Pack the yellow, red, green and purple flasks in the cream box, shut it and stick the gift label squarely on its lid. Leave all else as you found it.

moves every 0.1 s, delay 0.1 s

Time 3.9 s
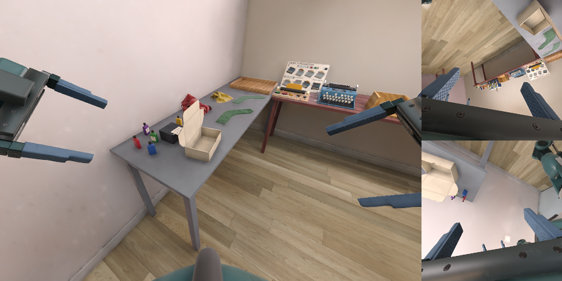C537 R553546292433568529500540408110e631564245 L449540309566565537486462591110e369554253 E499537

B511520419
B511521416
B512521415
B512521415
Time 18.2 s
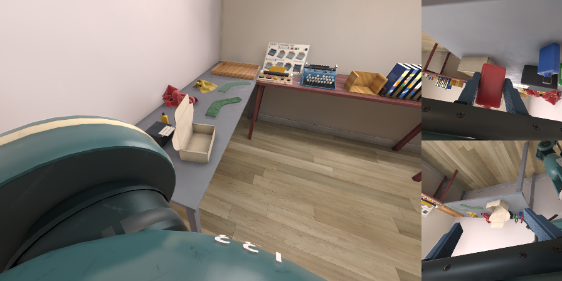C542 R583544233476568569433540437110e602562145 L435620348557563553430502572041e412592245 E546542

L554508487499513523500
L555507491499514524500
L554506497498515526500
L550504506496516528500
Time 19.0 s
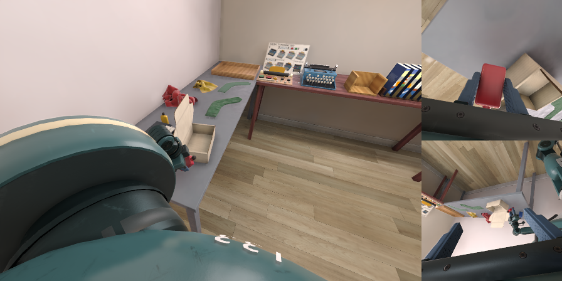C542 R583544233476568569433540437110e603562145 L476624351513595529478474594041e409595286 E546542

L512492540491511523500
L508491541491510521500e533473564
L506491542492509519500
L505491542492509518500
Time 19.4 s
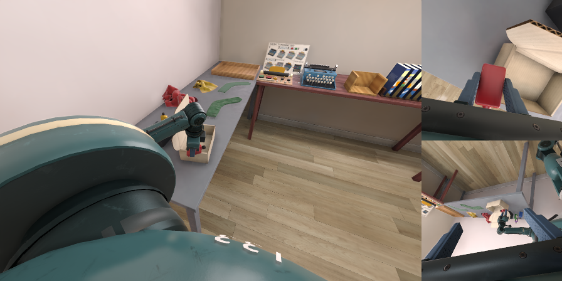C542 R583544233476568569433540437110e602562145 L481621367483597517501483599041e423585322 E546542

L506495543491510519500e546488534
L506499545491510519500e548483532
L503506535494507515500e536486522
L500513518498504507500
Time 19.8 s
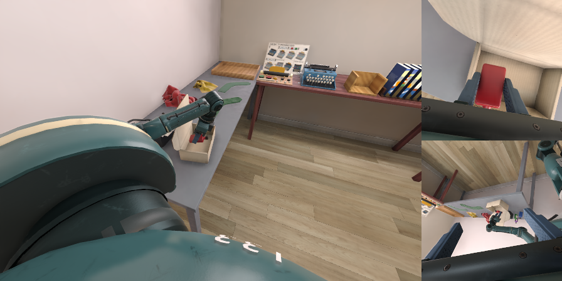C542 R583544233476568569433540437110e602562145 L482620385459591508516498599041e441579337 E546542

L499513505500502502500
L500506501500501500500
hold
hold
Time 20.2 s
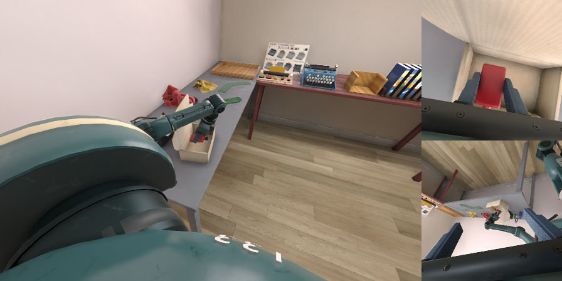C542 R583544233476568569433540437110e602562145 L482624388455589508518500598041e446578339 E546542

hold
L500500500
L499502500
L496507500
L492515500
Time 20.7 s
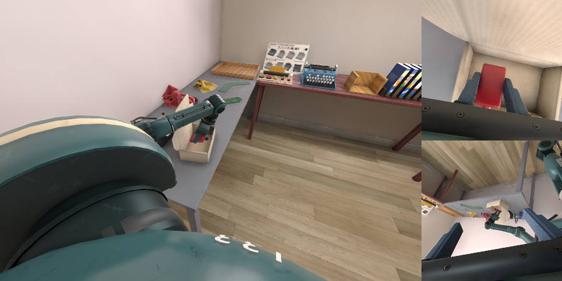C542 R583544233476568569433540437110e602562145 L482625388455589508518500598041e446578339 E546542

L487527501
L487536501500501500500
L491538500
L497533500
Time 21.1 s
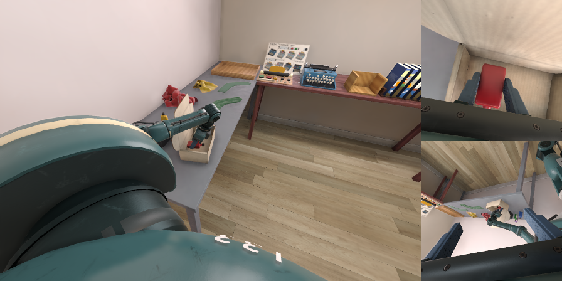C542 R583544233476568569433540437110e602562145 L477637388455589508519501598041e443580337 E546542

L500523500
L501513500
L500505500
hold
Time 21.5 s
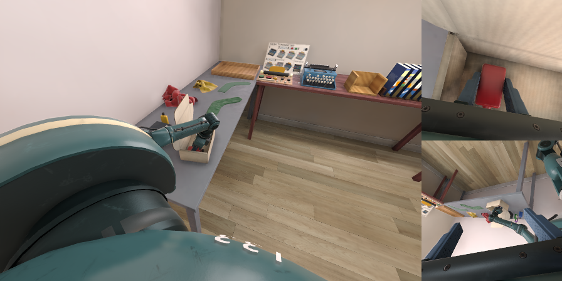C542 R583544233476568569433540437110e602562145 L476645389455589508519500598041e445584336 E546542

hold
L503505499500500499509
L504507499
L505507499
hold
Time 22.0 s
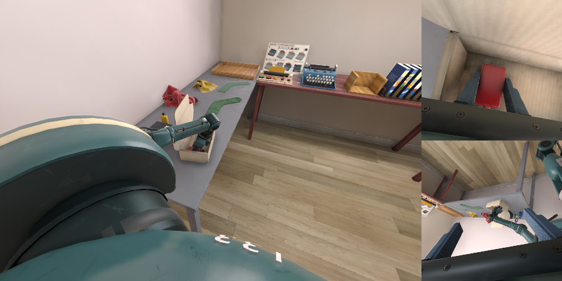C542 R583544233476568569433540437110e602562145 L477645389454588509519500598041e446584336 E546542

hold
hold
hold
hold
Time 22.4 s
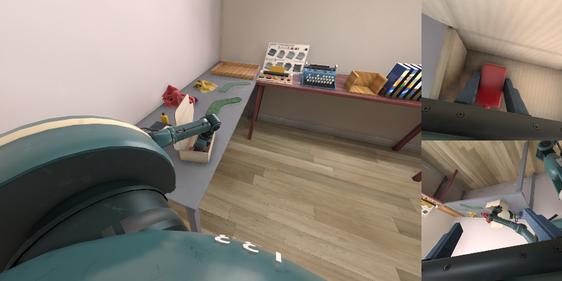C542 R583544233476568569433540437110e602562145 L477646388455589509519500598041e446584336 E546542

L500500500500500500500
hold
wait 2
L500500500500500500510
L500500500500500500507
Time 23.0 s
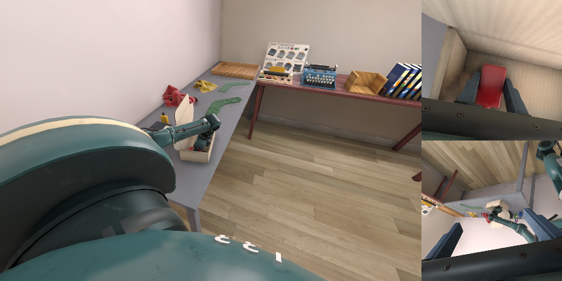C542 R583544233476568569433540437110e602562145 L478646388455589509519500598041e446584335 E546542

hold
hold
L500498500
L500491500
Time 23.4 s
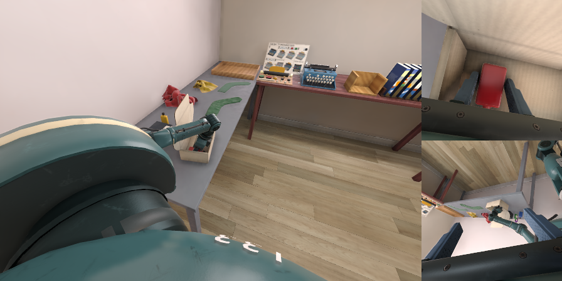C542 R583544233476568569433540437110e602562145 L478646388455589509519500598048e446584335 E546542

L500479500
L500463500
L499454496499503499500
L498454486498511499500
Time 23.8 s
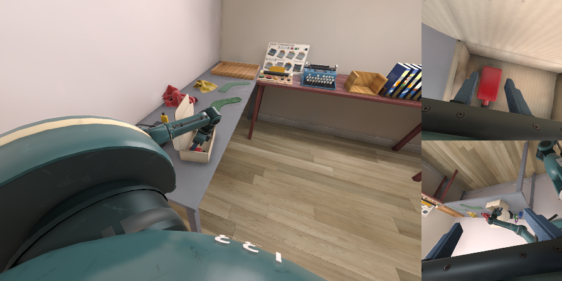C542 R583544233476568569433540437110e602562145 L478635388455589509519500598048e444582336 E546542

L496463474496519500514e468473502
L495479465495526500500e462466500
L494494459493530500500e463467496
L495501456492531500500
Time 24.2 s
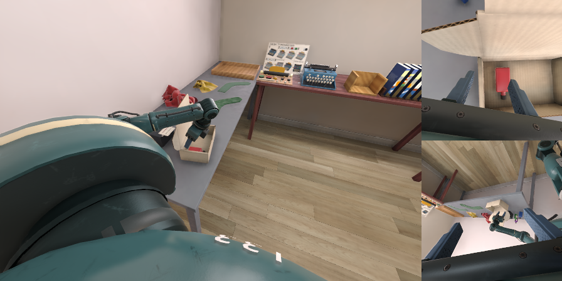C542 R583544233476568569433539437110e602562145 L476622377460590517548505588062e432571337 E546542

L495502457493532500500
L494502460493532500500
L492501464493532500500
L490499470493532501500
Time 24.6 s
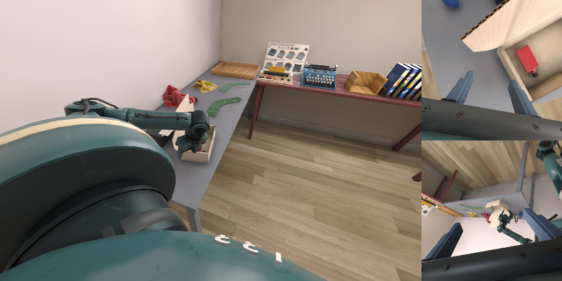C542 R583544233476568569433540437110e602562145 L473622360469592524581512557062e419558334 E546542

L488497477494532502500
L486495484495531502500
L483494490495531503500
L480492496496532504500
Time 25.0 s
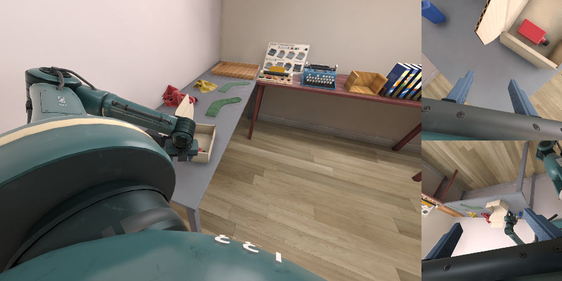C542 R583544233476568569433540437110e602562145 L468621351479593529598518514062e413538332 E546542

L478491502497532504500
L476490507497532504500
L475489513497532505500
L473488518498532505500
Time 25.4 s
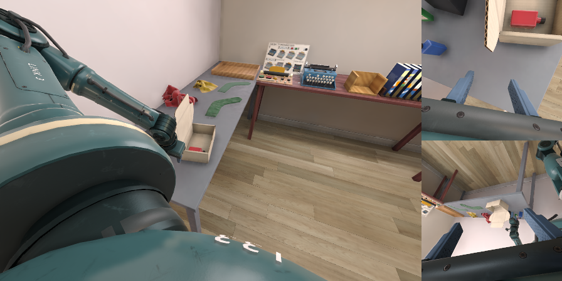C542 R583544233476568569433540437110e602562145 L458617352488594532592523468062e414514325 E546542

L472487521499531505500
L471488523500531506500
L471489523500532507500
L472491522500532508500
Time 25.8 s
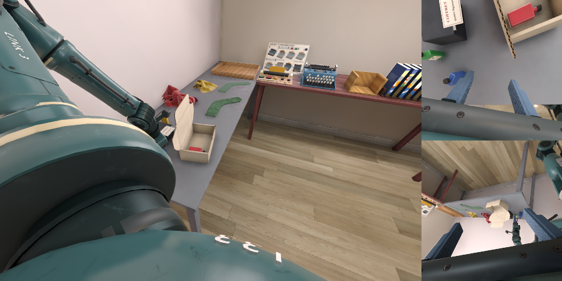C542 R583544233476568569433540437110e602562145 L446612361495594535566529431062e419497318 E546542

L474493521500531509500
L475495519501531510500
L475497518501531511500
L476499516502530511500
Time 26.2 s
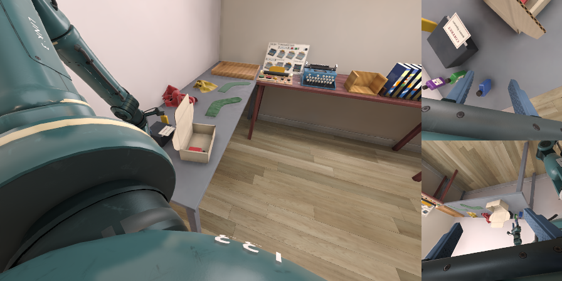C542 R583544233476568569433540437110e602562145 L435609370499593536525535410062e430489319 E546542

L477500515502530512500
L478502514503529512500
L479504513503529513500
L481505512504529513500
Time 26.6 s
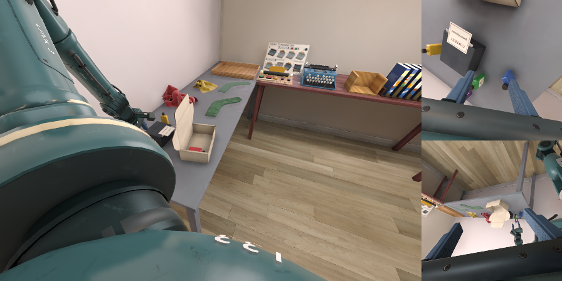C542 R583544233476568569433540437110e602562145 L425609376500592539478538410062e429491321 E546542

L481506511505528514500
L482507510505528514500
L482508509505528514500
L484509509505528514500
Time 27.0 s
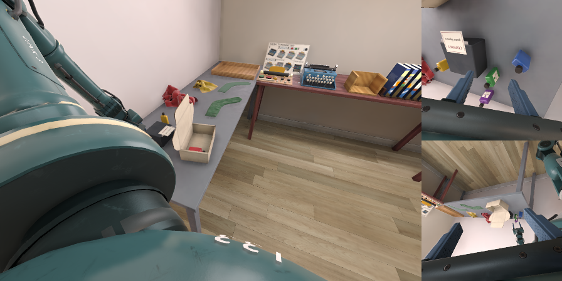C542 R583544233476568569433540437110e602562145 L418612380499589545437535431062e421496319 E546542

L484510508506528515500
L484510509506528515500
L484511509506528515500
L484512510506527514500
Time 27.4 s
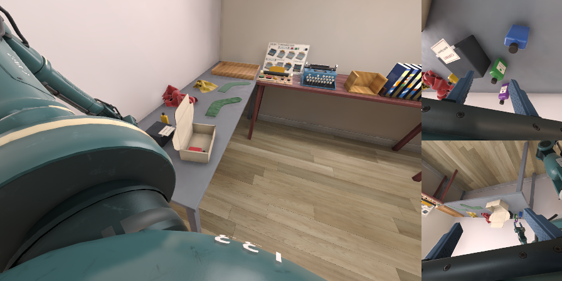C542 R583544233476568569433540437110e602562145 L411616384501585552409522466062e411504316 E546542

L485515511506527514500
L486519513506527514500
L489522514504522512500
L495521513502512507500
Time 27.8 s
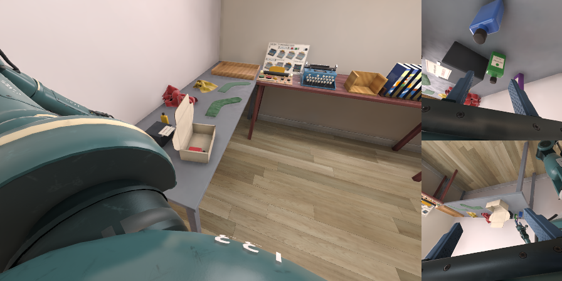C542 R583544233476568569433540437110e602562145 L405623389506581558400504505062e401517312 E546542

L499515510501504502500
L500507505
hold
hold
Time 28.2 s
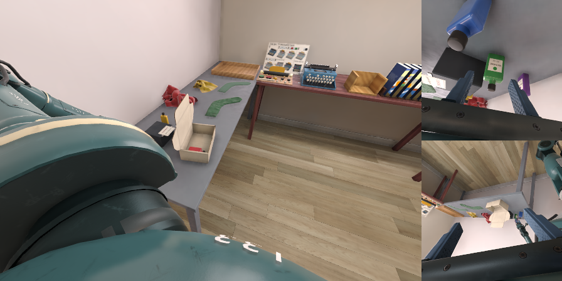C542 R583544233476568569433540437110e602562145 L404629392507581558401500512062e399526313 E546542

hold
L500507502
L499516505
L498527510
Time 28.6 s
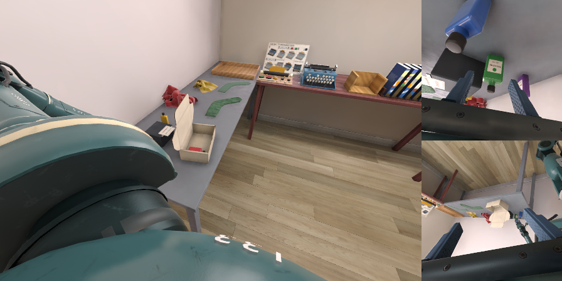C542 R583544233476568569433540437110e602562145 L404630393507581558401500512062e399526314 E546542

L498532513
L500527513
L501517511
L501508506
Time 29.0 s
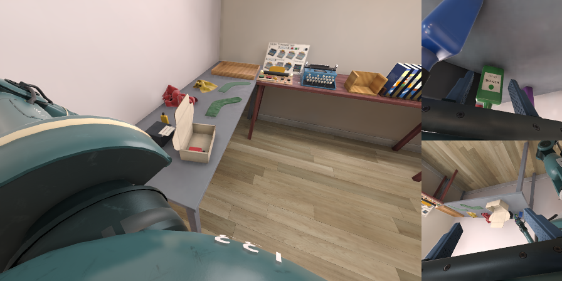C542 R583544233476568569433540437110e603562145 L404642398508581558401501512062e400539317 E546542

hold
hold
L500500500500500500495
hold
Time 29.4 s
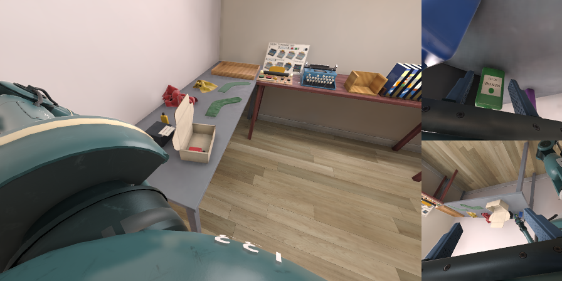C542 R583544233476568569433540437110e602562145 L404643399507581558401500512062e401541319 E546542

L500500500500500500495
hold
L500500500500500500495
hold
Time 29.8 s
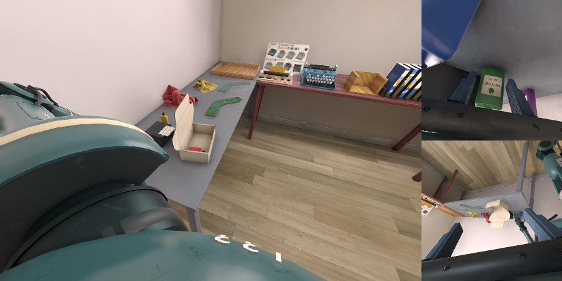C542 R583544233476568569433540437110e602562145 L404643399507581558401500512050e401541319 E546542

L500500500500500500495
hold
L500500500500500500495
hold
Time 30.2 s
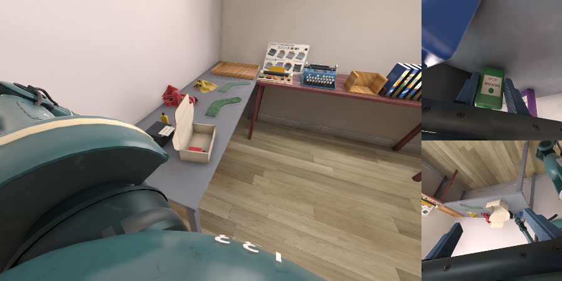C542 R583544233476568569433540437110e602562145 L404643399507581558401500512042e401541319 E546542

L500500500500500500495
hold
L500500500500500500495
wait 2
L500492500
L499483500500499500500
L498472497500496498500
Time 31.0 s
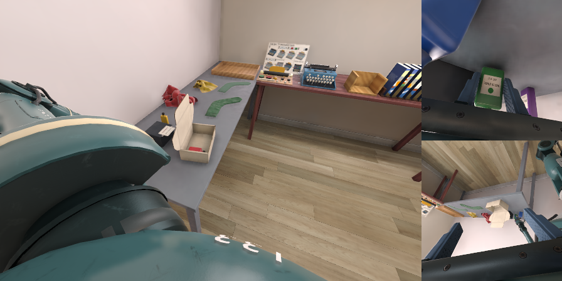C542 R583544233476568569433540437110e603562145 L404641399507581558401500512041e401540319 E546542

L499465495501493496500
L499463492501488493500
L497467488501481489500
L496474484501475485500
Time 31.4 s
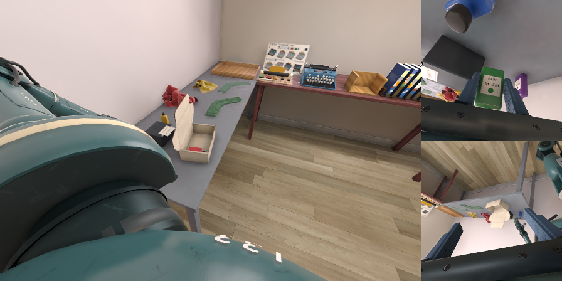C542 R583544233476568569433540437110e602562145 L403627396505580560400508498041e401527316 E546542

L495482482502472484500
L494487482502472484500
L494489481502472484500
L494489481502472483500
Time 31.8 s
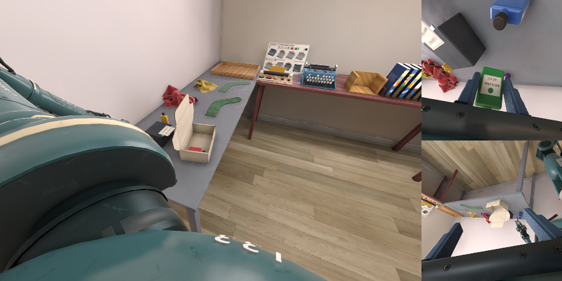C542 R583544233476568569433540437110e602562145 L401619389498578563413530460041e400517310 E546542

L495490481502472483500
L496490482501473484500
L498491481501473484500
L502491481502472484500
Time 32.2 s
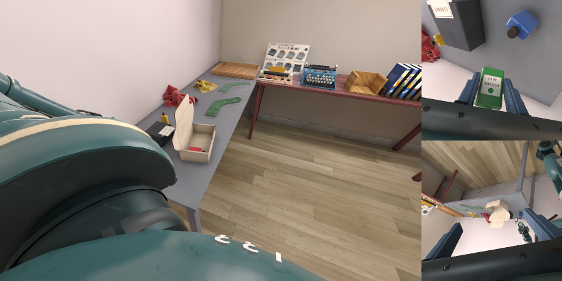C542 R583544233476568569433540437110e602562145 L399615381491578562445549432041e399512304 E546542

L506493480502472484500
L510494481502472485500
L514495481503472485500
L520496481504472485500e495502489
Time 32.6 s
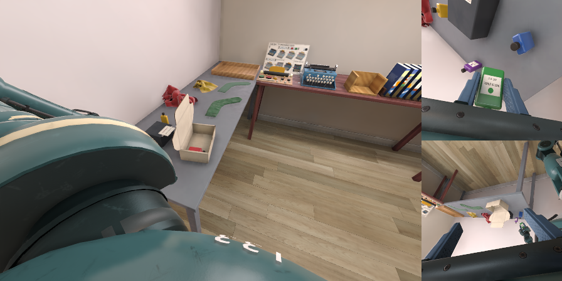C542 R583544233476568569433540437110e602562145 L402612373483578560489559420041e398509298 E546542

L525498480504472485500e494507491
L531500480504472485500
L538502480504472485500
L544504481504472486500
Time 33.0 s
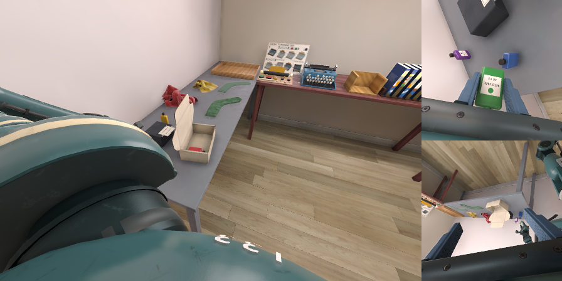C542 R583544233476568569433540437110e602562145 L413612364476579556534561429041e395512294 E546542

L549506482504473487500
L551507483505475488500
L552508484505477489500
L553509486505478490500
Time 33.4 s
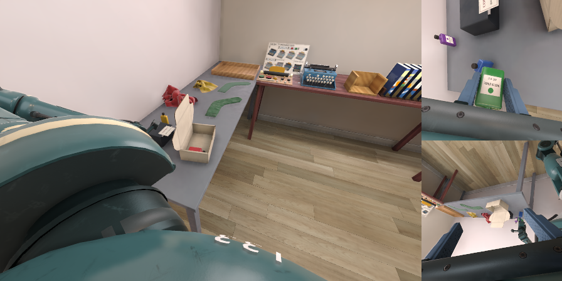C542 R583544233476568569433540437110e602562145 L434614356471580552568555452041e394523302 E546542

L554509488505477490500
L554508490505475490500
L553506494506473490500
L550505498507471490500
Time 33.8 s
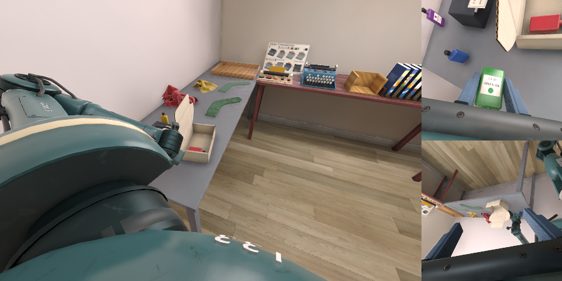C542 R583544233476568569433540437110e602562145 L456618351465581547587547483041e405539324 E546542

L546504503508470490500
L540501509508470491500e546514530
L532499514508470491500
L525496520509470492500
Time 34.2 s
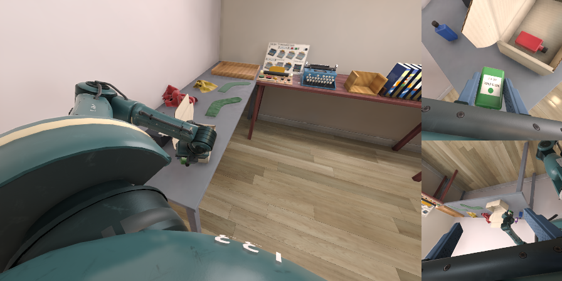C542 R583544233476568569433540437110e602562145 L474619354457581539590535526041e426549340 E546542

L518495525509470493500
L511493531509470493500
L505491535509470494500
L502490537509469495500
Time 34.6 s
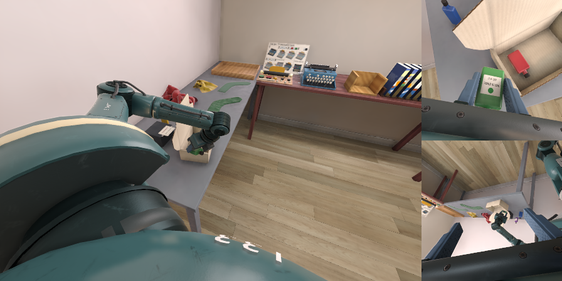C542 R583544233476568569433540437110e602562145 L481616365450582529572520567041e436550345 E546542

L501491538509469495500
L500494538509470495500
L499499537509471496500e517499505
L498506531507476496500
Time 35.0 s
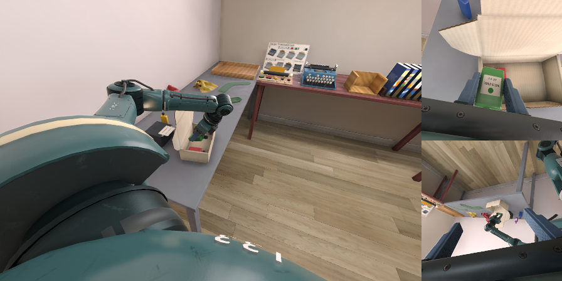C542 R583544233476568569433540437110e602562145 L481613381445582516536506593041e442551347 E546542

L498513519504487498500
L497514507502496499500
L498508501
L499502500
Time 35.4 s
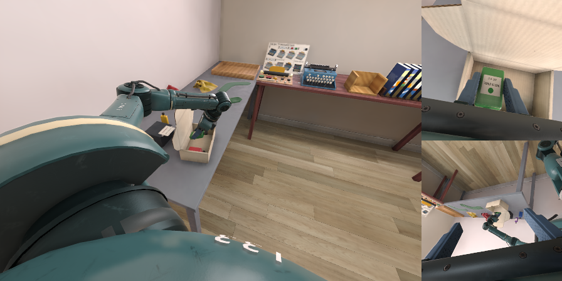C542 R583544233476568569433540437110e602562145 L481618388445583511519500598041e447552348 E546542

hold
hold
L498506500
L495513500
L491525501
